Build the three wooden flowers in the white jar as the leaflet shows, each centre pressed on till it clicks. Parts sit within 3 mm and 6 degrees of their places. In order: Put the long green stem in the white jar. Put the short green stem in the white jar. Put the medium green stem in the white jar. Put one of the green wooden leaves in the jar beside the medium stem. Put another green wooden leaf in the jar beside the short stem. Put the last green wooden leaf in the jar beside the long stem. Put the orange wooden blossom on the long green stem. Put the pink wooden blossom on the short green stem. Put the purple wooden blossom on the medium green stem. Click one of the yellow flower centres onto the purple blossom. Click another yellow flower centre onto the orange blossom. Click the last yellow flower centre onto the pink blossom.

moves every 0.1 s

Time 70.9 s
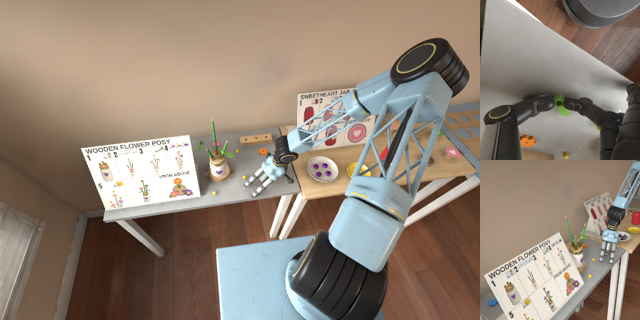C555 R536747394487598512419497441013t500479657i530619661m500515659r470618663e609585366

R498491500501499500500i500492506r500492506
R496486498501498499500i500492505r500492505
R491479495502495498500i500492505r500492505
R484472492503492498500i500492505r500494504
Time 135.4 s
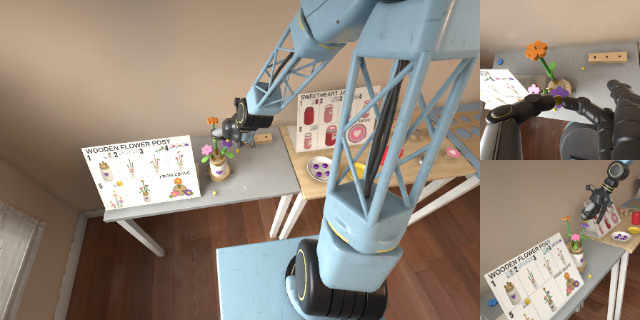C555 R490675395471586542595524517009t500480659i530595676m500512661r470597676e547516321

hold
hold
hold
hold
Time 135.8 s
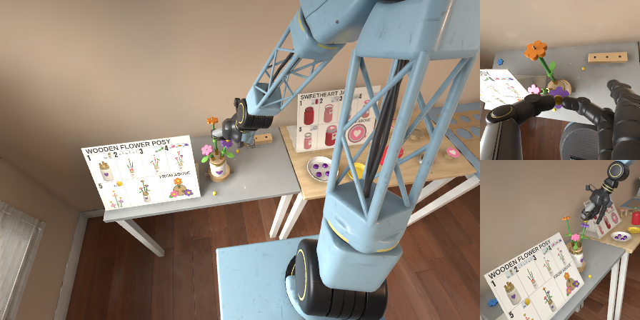C555 R490676395470586542595524518009t500480659i530595676m500512661r470597676e546516321

R500500501
R500502501
R499503501
R499504501
R499503501500500499500
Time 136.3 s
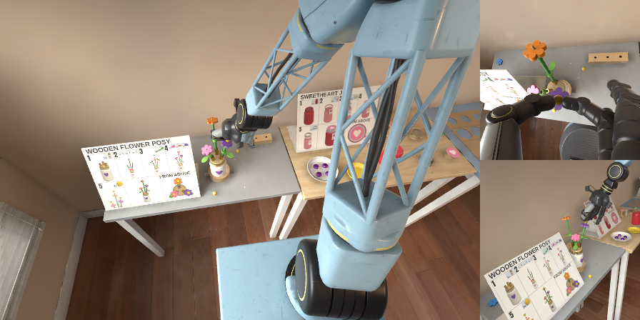C555 R489677396470586542595524518009t500480659i530595676m500512661r470597676e546517323

R499503501
R499503500
R500504500
R500505500
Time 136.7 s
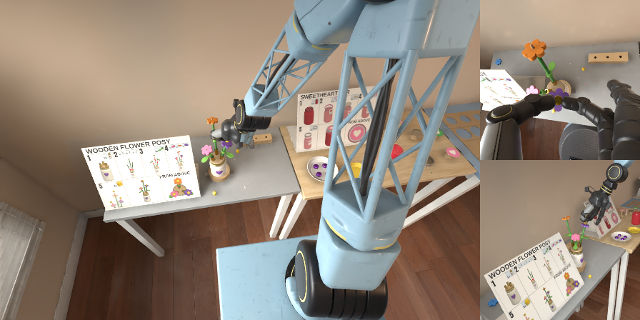C555 R489678396471586542596524518009t500480659i530595676m500512660r470597676e544518324

R500499500
hold
R500500499
hold
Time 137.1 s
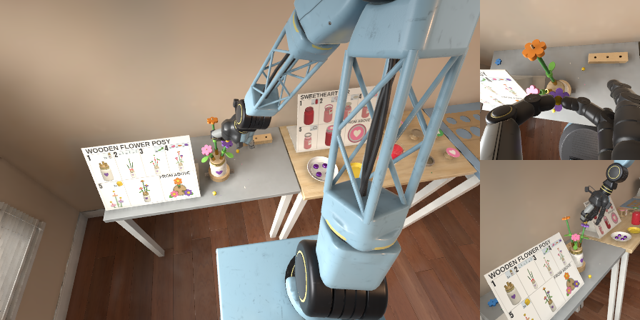C555 R489678396471586542596524518009t500480659i530595676m500512661r470597676e545517324

hold
hold
R501501500
R500502500
hold
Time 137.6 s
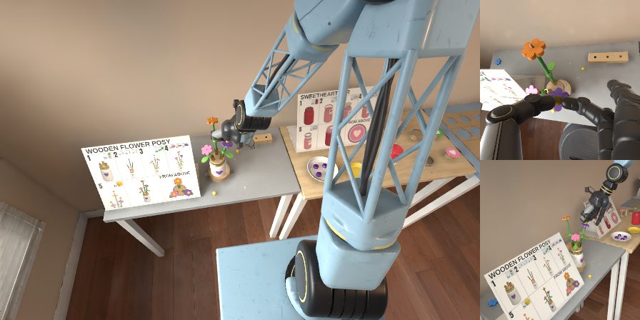C555 R489678396471586542596524518009t500480659i530595676m500512661r470597676e545518324

hold
hold
R501501500503501502500
R502502499508502505500
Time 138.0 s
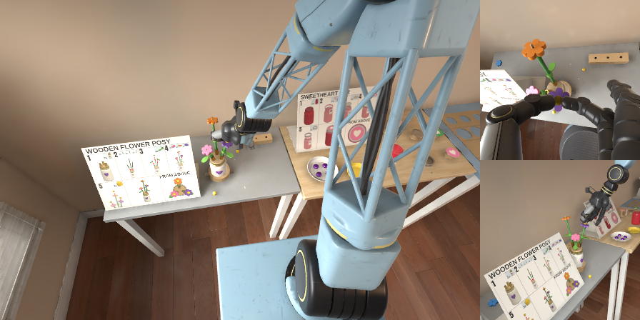C555 R489678396470584545595525517009t500480659i530595676m500512661r470597676e546518325

R502501498509502506500
R501500498506501505500
R500501498503500503500
R499503500502500501500
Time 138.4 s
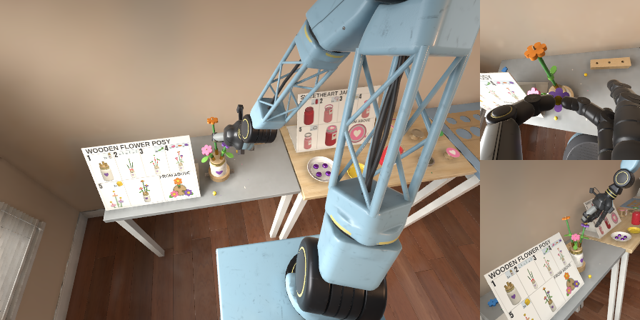C555 R490679396466578552594529518009t500480659i530595676m500512661r470597676e551520328

R499503501
R499503500
R500503500
R500504500
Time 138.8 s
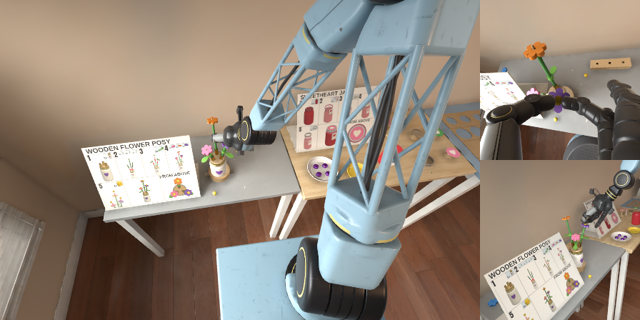C555 R489680396466578553594529519009t500480659i530595676m500512660r470597676e551521330

R500500500
hold
hold
hold
hold
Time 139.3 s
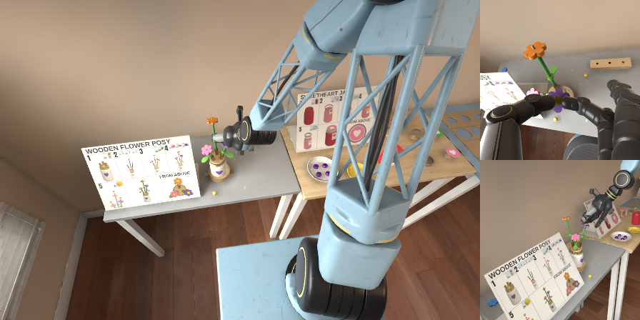C555 R489680396466578553594529519009t500480659i530595676m500512661r470597676e551521330

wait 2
Rt500503499m500496498
Rt500499500m500499500
Rm500501500
Rt500499500
Rt500498500m500502500
Rt500497500i500508496m500505500r500508496
Rt500495499i500517491m500508499r500516491
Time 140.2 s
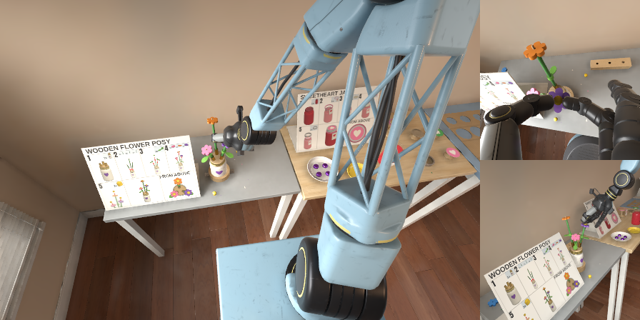C555 R489680396466578553594529519015t500478659i530599675m500515661r470601674e551521330

Rt500495499i500520488m500508499r500520487
Rt500497499i500519487m500506500r500516488
Rt500500499i500513490r500510492
Rt500501500i500509492r500508493
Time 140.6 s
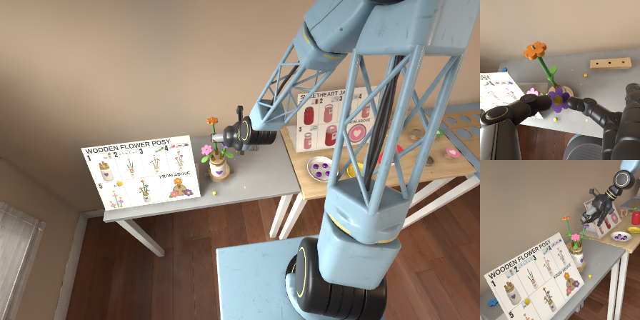C555 R489680396466578553594529519024t500475657i530620661m500522660r470617664e551521330

Ri500505495r500508493
R501499499i500503497r500505496
R502498497r500503497
R503497492r500505496
